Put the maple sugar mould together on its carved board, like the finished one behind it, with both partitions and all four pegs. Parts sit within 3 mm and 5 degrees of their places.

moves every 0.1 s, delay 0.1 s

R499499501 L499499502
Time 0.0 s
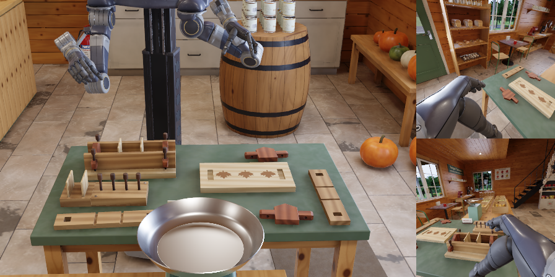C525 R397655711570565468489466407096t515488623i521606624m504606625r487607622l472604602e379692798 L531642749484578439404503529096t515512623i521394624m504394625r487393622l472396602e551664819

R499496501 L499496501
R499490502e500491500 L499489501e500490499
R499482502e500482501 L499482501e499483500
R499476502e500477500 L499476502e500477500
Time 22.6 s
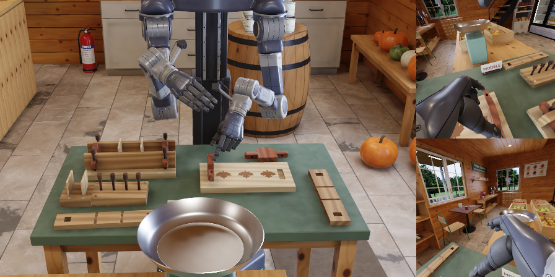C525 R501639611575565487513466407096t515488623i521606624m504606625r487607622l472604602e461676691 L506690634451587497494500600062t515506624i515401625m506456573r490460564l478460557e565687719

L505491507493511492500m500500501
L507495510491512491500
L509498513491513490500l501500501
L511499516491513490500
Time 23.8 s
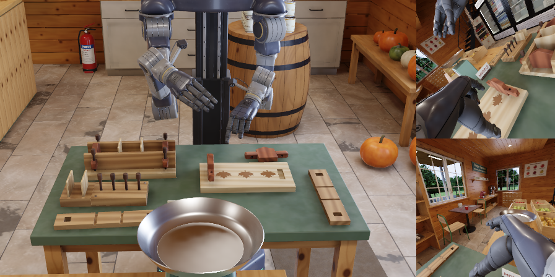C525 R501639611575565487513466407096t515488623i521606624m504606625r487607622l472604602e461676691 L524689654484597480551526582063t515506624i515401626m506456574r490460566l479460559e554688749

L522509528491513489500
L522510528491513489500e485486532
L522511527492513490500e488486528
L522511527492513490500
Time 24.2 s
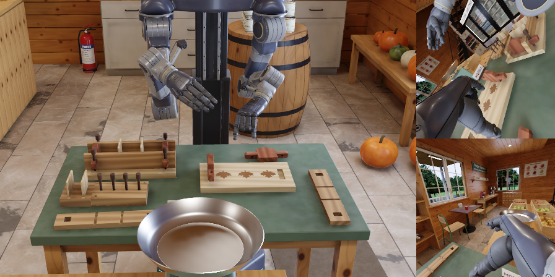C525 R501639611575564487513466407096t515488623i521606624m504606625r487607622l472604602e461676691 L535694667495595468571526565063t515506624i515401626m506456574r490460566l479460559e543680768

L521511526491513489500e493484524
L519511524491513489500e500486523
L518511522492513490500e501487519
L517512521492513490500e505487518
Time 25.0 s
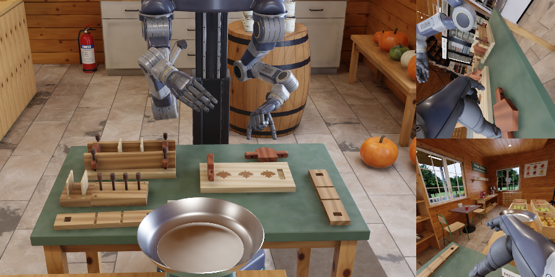C525 R501639611575565487513466407096t515488623i521606624m504606625r487607622l472604602e461676691 L551703685505583444596512526063t515506624i515401626m506456574r490460566l479460559e543669785

L506509507492511491500
L504507505494509493500
L502505503496507494500
L500503501497505496500
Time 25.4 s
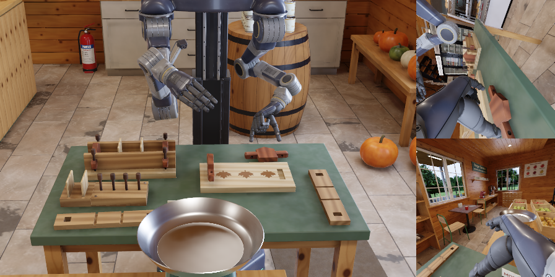C525 R501639611575565487513466407096t515488623i521606624m504606625r487607622l472604602e461676691 L554706687505576436599503512063t515506624i515401626m506456574r490460566l479460559e544667787

hold
hold
L500505499
L500512497
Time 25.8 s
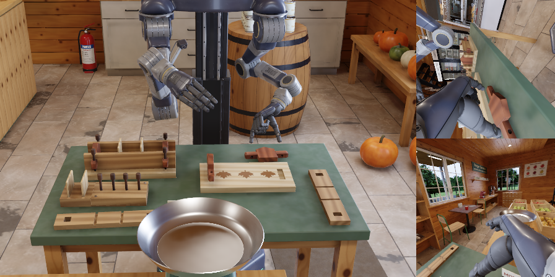C525 R501639611575565487513466407096t515488623i521606624m504606625r487607622l472604602e461676691 L554707686505574433600500507063t515506624i515401626m506456574r490460566l479460559e545668787

L500516495
L500516495
L500514496
L500512497
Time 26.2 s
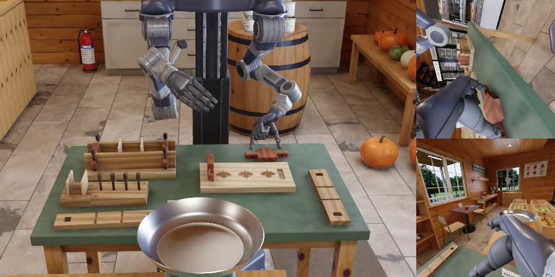C525 R501639611575565487513466407096t515488623i521606624m504606625r487607622l472604602e461676691 L554713684505575433600500507063t515506624i515401626m506456574r490460566l479460559e545669785

L500506498
hold
L500500501
hold
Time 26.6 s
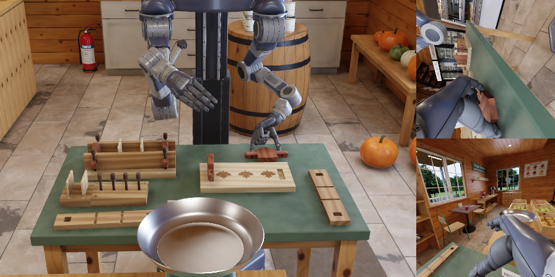C525 R501639611575565487513466407096t515488623i521606624m504606625r487607622l472604602e461676691 L554716683505574433600500507063t515506624i515401626m506456574r490460566l479460559e546670784

Lt500496500i500504500
Lt500488500i500512500
Lt500489500i500511500
Lt500489500i500510500
Lt500489500i500510500
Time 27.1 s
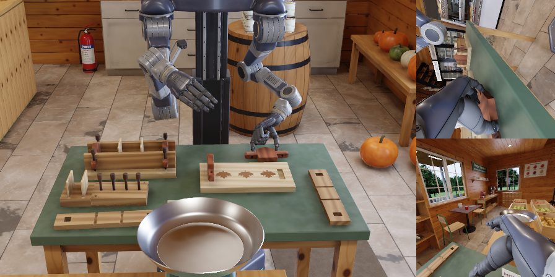C525 R501639611575565487513466407096t515488623i521606624m504606625r487607622l472604602e461676691 L554716683505575434600500508044t515494625i515413626m506456574r490460566l479460559e546670784

Lt500492500i500508500m500500499r500500499l500500499
Lt500483499i501517499m500500497r500500497l500500497
Lt501474497i502526497
Lm500500497r500500497l501500498
Lt501473496i502528496m500500497r500500497l501499498
Lm500500497l501499498
Lm500500497r500500497l500500498
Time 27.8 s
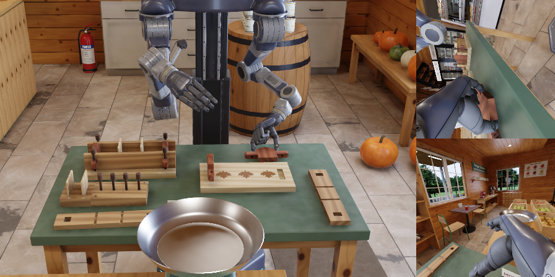C525 R501639611575565487513466407096t515488623i521606624m504606625r487607622l472604602e461676691 L554716683505575433600500508043t515493624i515414625m506456569r490460561l479460555e546670784

Lm500500497l500500498
Lm500500497r500499497l500500498
L500498501
L500490501m500500497l500499498
L500481501500499500500r499499499
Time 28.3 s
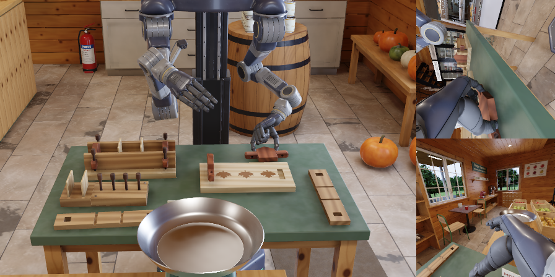C525 R501639611575565487513466407096t515488623i521606624m504606625r487607622l472604602e461676691 L554716683505575434600500508043t515493624i515414625m506456565r491459558l479460553e546670784

L500481500503496504500
L501485498506493507500
L501487496508491509500t501473497m500499499r500499499
L501489494510490511500
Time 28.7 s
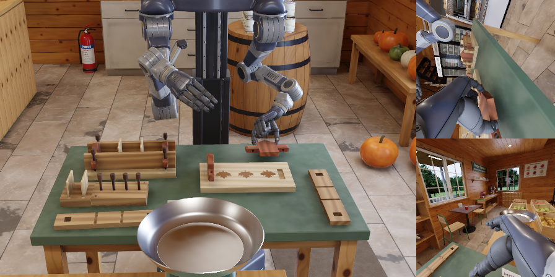C525 R501639611575565487513466407096t515488623i521606624m504606625r487607622l472604602e461676691 L554709683504579439599506515043t515493624i515414625m506456563r490458557l478459551e546672782

L502489491510490512500
L503488488510490511500
L503487486510490511500
L504487485510489511500
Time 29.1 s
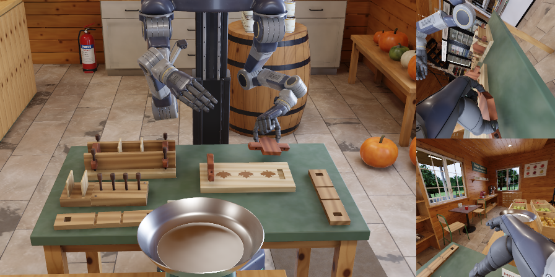C525 R501639611575565487513466407096t515488623i521606624m504606625r487607622l472604602e461676691 L555704678498588452593519532043t515493624i515414625m506455562r490458556l478459551e548679772

L504487484510489511500
L504487483510490511500
L504487481510490511500
L504487480510489511500
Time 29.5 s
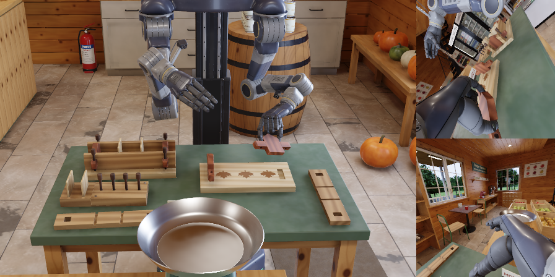C525 R501639611575565487513466407096t515488623i521606624m504606625r487607622l472604602e461676691 L557699672491593463584527547043t515493624i515414625m506455562r490458556l478459551e550684762

L505487480510489511500
L505488479509490511500
L505488479509490511500
L506489479510489511500
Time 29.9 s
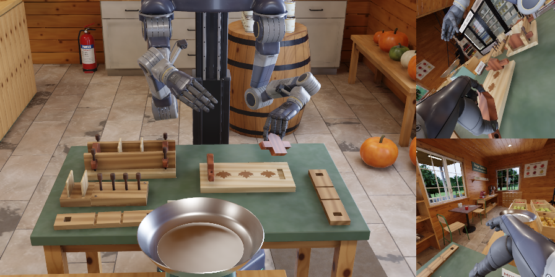C525 R501639611575565487513466407096t515488623i521606624m504606625r487607622l472604602e461676691 L558694662478595477568532566043t515493624i515414625m506455562r490458556l478459551e554689743

L506490478510489511500
L505491479510490511500
L505492480509490511500
L505494480509489511500
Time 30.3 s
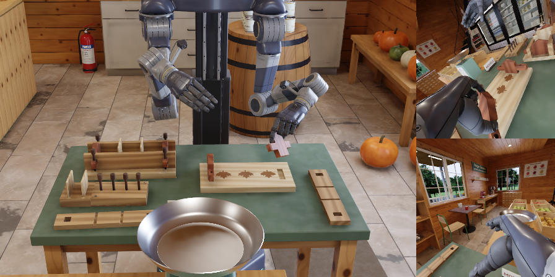C525 R501639611575565487513466407096t515488623i521606624m504606625r487607622l472604602e461676691 L560690654467593486553531579043t515493624i515414625m506455562r490458556l478459551e557689733

L505495481510489511500
L505496482510490511500
L504498484510490511500
L504500485510489511500
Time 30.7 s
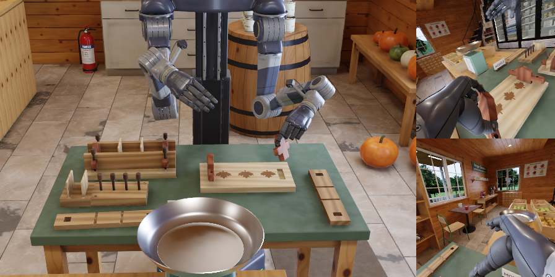C525 R501639611575565487513466407096t515488623i521606624m504606625r487607622l472604602e461676691 L562688644451587494532524591043t515493624i515414625m506455562r490458556l478459551e559688722

L504502487509489511500
L503504489509489511500
L503507491510490511500
L503508493510490511500
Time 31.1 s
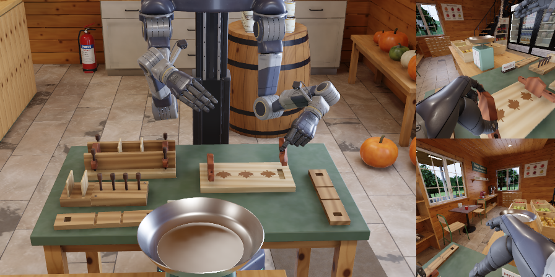C525 R501639611575565487513466407096t515488623i521606624m504606625r487607622l472604602e461676691 L563689639439579497516515598043t515493624i515414625m506455562r490458556l478459551e560688720

L502509495509490510500
L501511498507492508500
L500512500505495505500
L499511501503497503500
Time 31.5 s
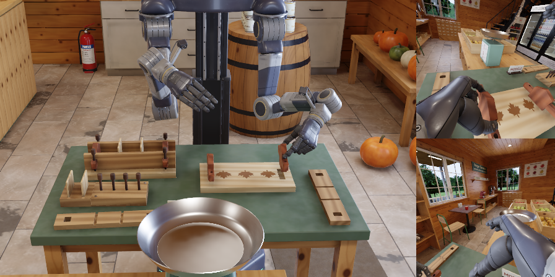C525 R501639611575565487513466407096t515488623i521606624m504606625r487607622l472604602e461676691 L564693636428569498500503600043t515493624i515414625m506455562r490458556l478459551e559688720

L499507501
L500502501
hold
hold
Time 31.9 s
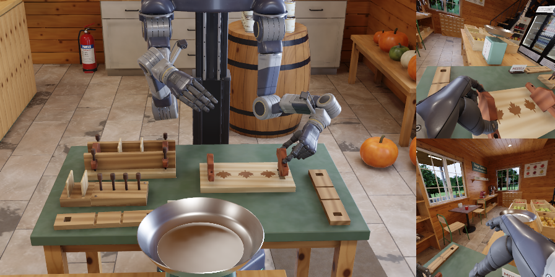C525 R501639611575565487513466407096t515488623i521606624m504606625r487607622l472604602e461676691 L564696636426567498498500600043t515493624i515414625m506455562r490458556l478459551e559688721

L499501501
L498504501
L498504501
L499503501
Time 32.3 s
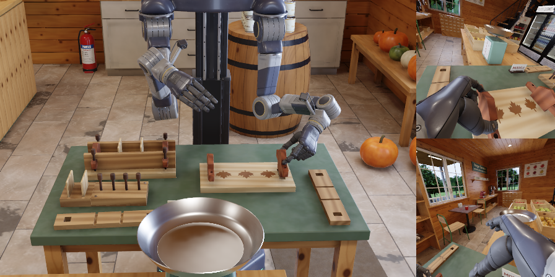C525 R501639611575565487513466407096t515488623i521606624m504606625r487607622l472604602e461676691 L564698636426567499498500600043t515493624i515414625m506455562r490458556l478459551e559688722

L499503500500499500500
L500504500
L500505501
L500505502
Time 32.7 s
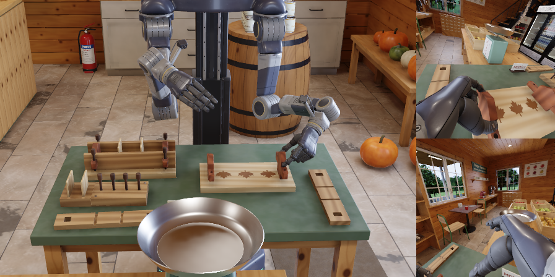C525 R501639611575565487513466407096t515488623i521606624m504606625r487607622l472604602e461676691 L564700636426567498497500600043t515493624i515414625m506455562r490458556l478459551e559688722

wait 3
Lt500486499i501514499
Lt499500500i500501500
Lt500501500i500499500
Lt500502500i500498500
Lt500503500i500497500
L500497501t500507500i500493500m500501503r500501502l500501501
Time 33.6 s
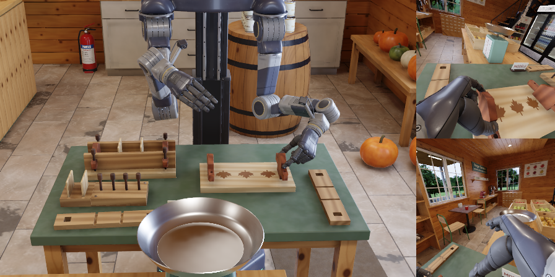C525 R501639611575565487513466407096t515488623i521606624m504606625r487607622l472604602e461676691 L564701636426567498497500600047t514496624i514411625m506455562r490458556l478459551e558688723

L502489501t501505500i501495500m500501506r500503503l501503503
L505481501r500501506l500502505
L507476501m500500506r500501504l500501503
L507475501499501499500m500500506r500500503l500500502
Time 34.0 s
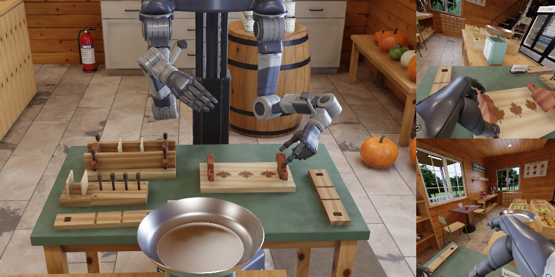C525 R501639611575565487513466407096t515488623i521606624m504606625r487607622l472604602e461676691 L565695636426567498497500600055t515501624i515406625m506456568r490460561l478461555e559688721

L506480500497505496500r500500502l501500502
L504486500494508493500m500500503r500500502
L504491499491510491500t500499500r500500502l500500502
L504494498490511490500r500500502l500500502
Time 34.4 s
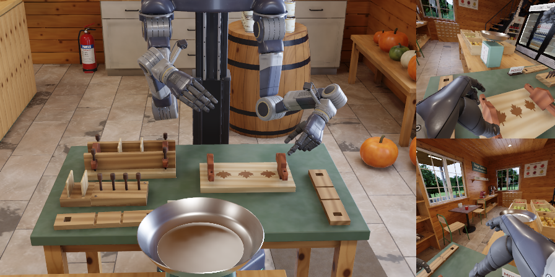C525 R501639611575565487513466407096t515488623i521606624m504606625r487607622l472604602e461676691 L568688635432574499508508599055t515501624i515406625m506456574r490460564l479461558e562686714

L505497497490512489500r500500502
L507498496489512489500
L508499496489512489500
L508501495490512489500
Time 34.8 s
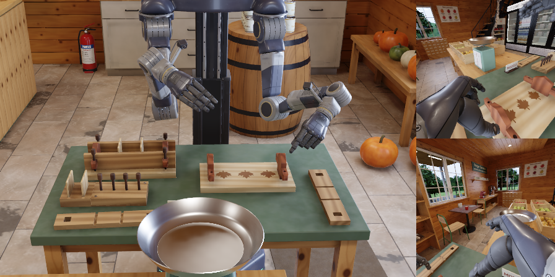C525 R501639611575565487513466407096t515488623i521606624m504606625r487607622l472604602e461676691 L572687633445584498528521594054t515500624i515406625m506456574r490460566l479461559e565685710

L509502494490511489500
L510502494490511490500
L511504493490512490500
L511505493489512489500
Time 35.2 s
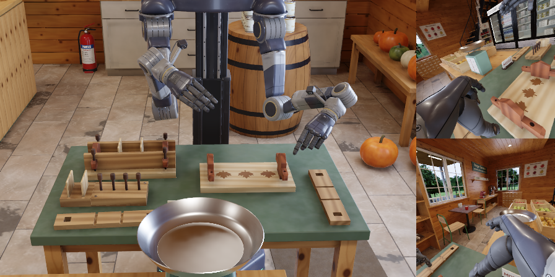C525 R501639611575565487513466407096t515488623i521606624m504606625r487607622l472604602e461676691 L577689630458591493548528583054t515500624i515406625m506456574r490460566l479461559e568682706

L511505492489512489500
L512506492490511489500
L512507492490511489500
L511508493489512489500
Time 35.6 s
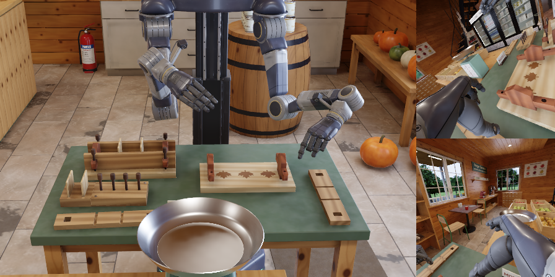C525 R501639611575565487513466407096t515488623i521606624m504606625r487607622l472604602e461676691 L582692626470594486564531570054t515500624i515406625m506456574r490460566l479461559e571681703

L511508493489512489500
L511508492489511489500
L511508492489511489500
L510509493490512489500
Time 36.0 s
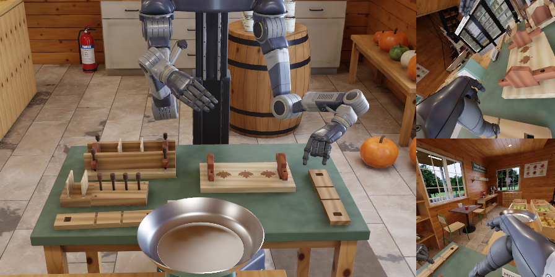C525 R501639611575565487513466407096t515488623i521606624m504606625r487607622l472604602e461676691 L589696621483595473582528550054t515500624i515406625m506456574r490460566l479461559e575679701

L510510494490512489500
L509509494489511489500
L508509495489511489500
L507509495490512489500
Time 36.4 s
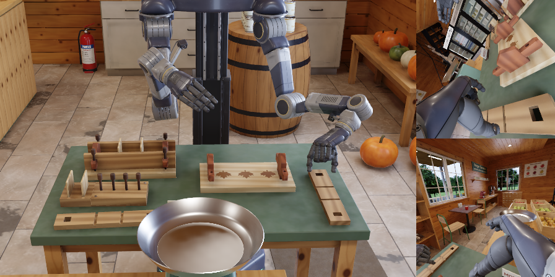C525 R501639611575565487513466407096t515488623i521606624m504606625r487607622l472604602e461676691 L593701618493592460593520530054t515500624i515406625m506456574r490460566l479461559e578677700

L505509496490512489500
L504508497489511489500
L503508498490511489500
L502506499491510491500
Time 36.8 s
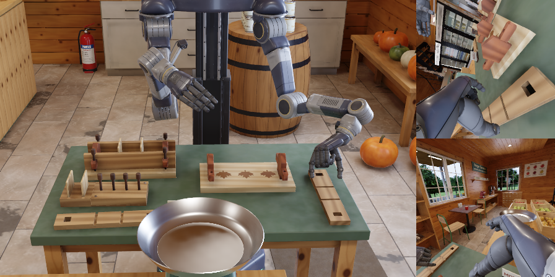C525 R501639611575565487513466407096t515488623i521606624m504606625r487607622l472604602e461676691 L596704616499586449599509513054t515500624i515406625m506456574r490460566l479461559e579677700

L501504500494507493500
L500503500496505495500
hold
L499500501499501499500
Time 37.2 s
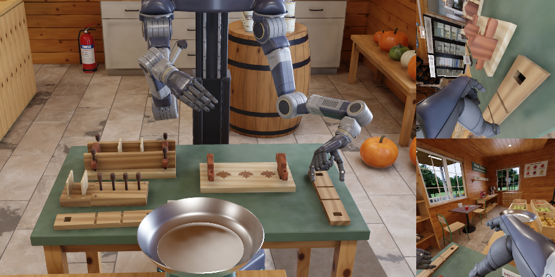C525 R501639611575565487513466407096t515488623i521606624m504606625r487607622l472604602e461676691 L596706615501581442600500503054t515500624i515406625m506456574r490460566l479461559e579678701

hold
hold
L499505499
L499512497
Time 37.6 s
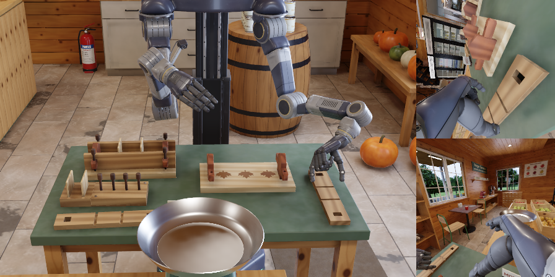C525 R501639611575565487513466407096t515488623i521606624m504606625r487607622l472604602e461676691 L596707614501581441600500502054t515500624i515406625m506456574r490460566l479461559e579678701

L498516496
L498517496500499500500
L499515497
L499511498
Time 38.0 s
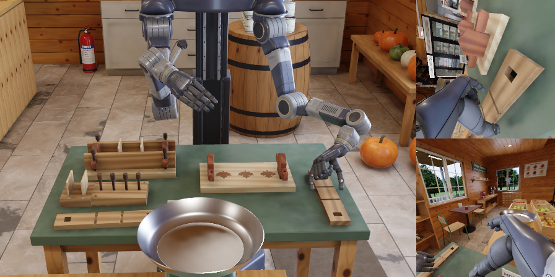C525 R501639611575565487513466407096t515488623i521606624m504606625r487607622l472604602e461676691 L596714612502581441600500503054t515500624i515406625m506456574r490460566l479461559e579678701

L499506499
hold
hold
hold
hold
